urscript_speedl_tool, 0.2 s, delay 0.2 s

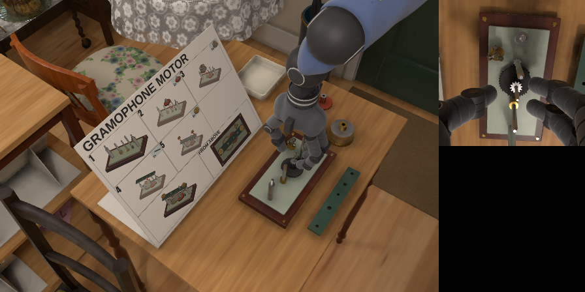R 135 790 549, 0 100 0, 80 0 -60, 37, tips 0 -30 176, 15 29 178, -15 30 178. Base. Camera 882, -3 81 58, 100 4 0

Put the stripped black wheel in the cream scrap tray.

speedl(in_tool([-0.001, -0.001, 0.049, 0.00, 0.00, 0.00]), a=5)
rq_move(224)
set_thumb([0.000, 0.045, -0.011])
set_index([0.000, -0.039, -0.009])
set_middle([0.000, -0.038, -0.009])
set_base([0.000, 0.000, 0.00])
